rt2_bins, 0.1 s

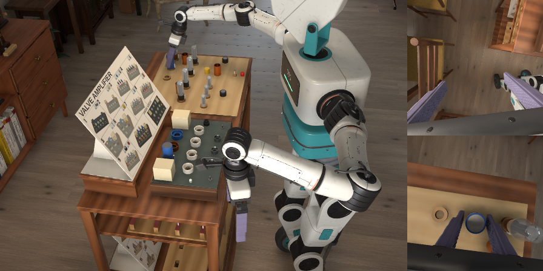R 515 -699 48, 30 -9 -95, -30 -96 0, 49. L 400 441 248, 0 0 -100, 0 -100 0, 128. Base. Camera 546 1246 1233, -7 -76 -65, -99 12 -4

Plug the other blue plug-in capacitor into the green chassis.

0 128 128 128 128 128 128 206 128 128 128 128 128 128 0 128 128 128
